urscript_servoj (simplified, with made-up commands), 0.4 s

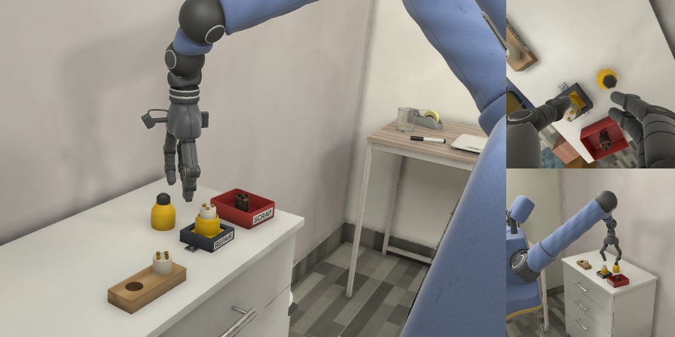R joints 132 14 -123 104 -61 33 -155, 721 13 116, 1 -2 -100, 89 -46 2, 65, tips 0 -44 176, 15 43 178, -15 43 178. Torso joints 460. Base. Camera -102 736 553, 62 -71 -34, -74 -67 7
servoj([2.2997, 0.2379, -2.1402, 1.8186, -1.0647, 0.5812, -2.7128])
rq_move(146)
set_thumb([0.000, -0.044, 0.176])
set_index([0.015, 0.043, 0.178])
set_middle([-0.015, 0.043, 0.178])
set_torso([0.460])
set_base([0.000, 0.000, 0.0000])

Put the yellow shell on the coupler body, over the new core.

servoj([2.2706, 0.1941, -2.1738, 1.7016, -1.0536, 0.6075, -2.8056])
rq_move(144)
set_thumb([0.000, -0.045, 0.176])
set_index([0.015, 0.044, 0.178])
set_base([0.000, 0.000, -0.0001])
